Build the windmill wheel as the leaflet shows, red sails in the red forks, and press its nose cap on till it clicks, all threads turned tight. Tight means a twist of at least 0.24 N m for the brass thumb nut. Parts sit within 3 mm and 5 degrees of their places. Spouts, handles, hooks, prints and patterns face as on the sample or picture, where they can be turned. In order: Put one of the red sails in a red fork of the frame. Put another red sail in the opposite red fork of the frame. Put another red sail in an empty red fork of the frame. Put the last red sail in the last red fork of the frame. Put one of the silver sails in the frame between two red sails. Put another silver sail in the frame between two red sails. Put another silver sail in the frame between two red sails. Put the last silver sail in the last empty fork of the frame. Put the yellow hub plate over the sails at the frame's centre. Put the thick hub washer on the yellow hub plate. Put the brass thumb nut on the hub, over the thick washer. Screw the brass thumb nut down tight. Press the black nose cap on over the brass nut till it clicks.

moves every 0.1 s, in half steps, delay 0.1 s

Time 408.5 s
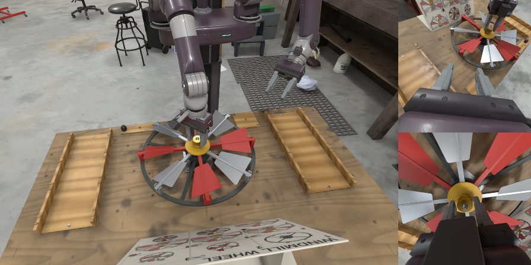C545 R499637381500600500588500453043e484536433 L571614417448562441425500566052e587515474

R500498503499418498500
R500498503499452498500
R498498501500482500500
R498498501
R498498501500500500460
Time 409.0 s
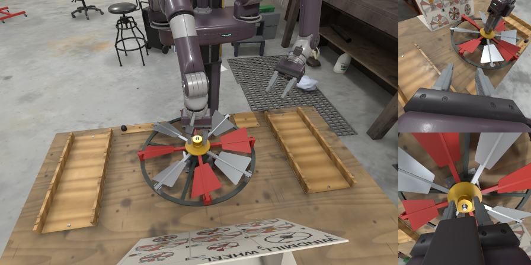C545 R499637380500600500600500500043e484536433 L571614417448562441425500566052e587515474

R498498504500502500460
R498500504500502500490
R498500504500500500490
R498500504500504500490
R497500502500530500500
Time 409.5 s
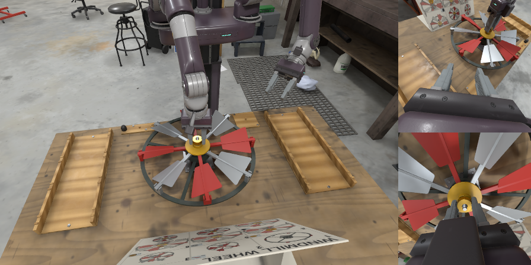C545 R500637380500600500600500499033e484536433 L571614417448562441425500566052e587515474

R497500502500562500500
R498500504500586500500
R500500503500600500500
R500500503500606500500
R500500503500608500500
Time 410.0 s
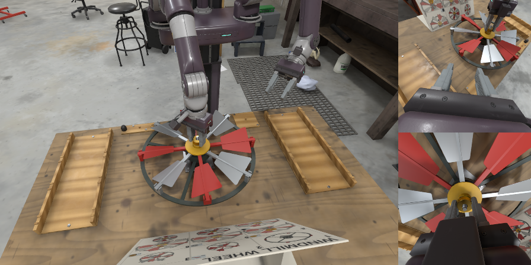C545 R499637380500600500578500437033e484536433 L571614417448562441425500566052e587515474

R500500503500610500500
R500500503500608500500
R501500502500608500500
R500500500500608500500
R500500500500610500500
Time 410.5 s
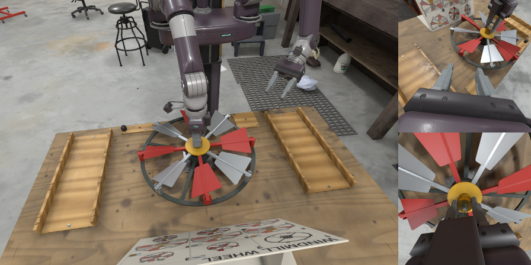C545 R499637381500600500492500400033e484536433 L571614417448562441425500566052e587515474

R500500500500608500500
R500500500500608500500
R500500500500608500500
R500502500500610500500
R499502498500610500500
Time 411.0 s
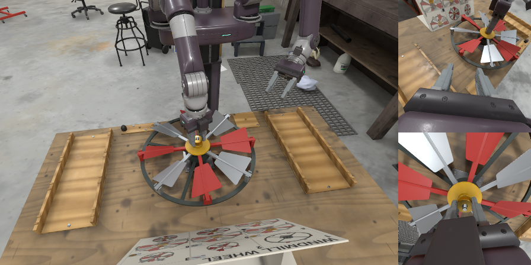C545 R499637381500600500413500451033e484536433 L571614417448562441425500566052e587515474

R499502498500608500500
R499502498500608500500
R499502498500608500500
R499502498500610500500
R498502497500608500500
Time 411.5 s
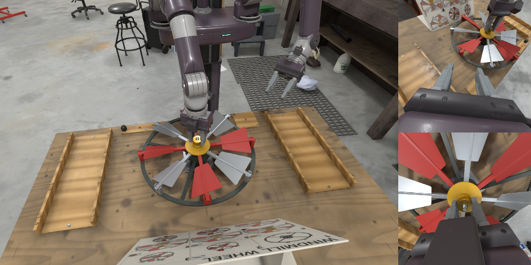C545 R500637381500600500411500545033e484536433 L571614417448562441425500566052e587515474

R496502498500608500500
R496502498498608501500
R496502498498610501500
R497502500500608500500
R496502501500606500500
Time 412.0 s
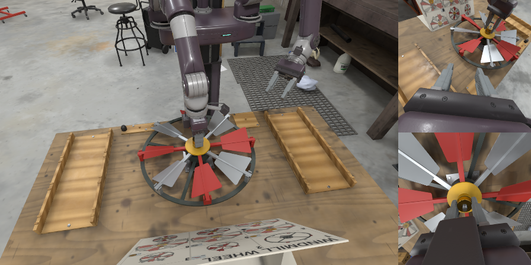C545 R500637381500600500478500598033e484536433 L572614417448562441425500566052e587515474

R497502500500592500500
R497500500501574502500
R498500501501568502500
R498500501500566500500
R497498500500564500500
